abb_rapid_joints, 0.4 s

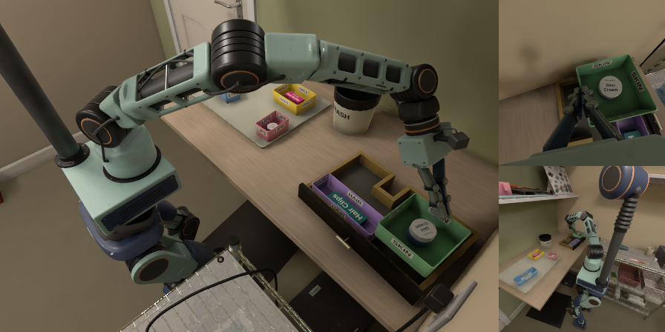R joints 60 58 33 62 111 -62 84, 464 -602 125, -11 -58 -81, -99 11 6, 2. Torso joints 364. Base. Camera -81 -650 712, 41 54 -73, 75 -65 -7
MoveAbsJ [59.5,57.7,32.8,62.3,110.8,-62.0,84.3], vmax, fine, tool0;
g_MoveTo 2.0;
Set_torso [363.9];
Set_base [0.0,0.0,0.0];

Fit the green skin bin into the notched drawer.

MoveAbsJ [58.4,59.2,31.5,62.1,109.6,-61.9,86.1], vmax, fine, tool0;
g_MoveTo 0.0;
Set_base [0.0,-0.1,0.0];
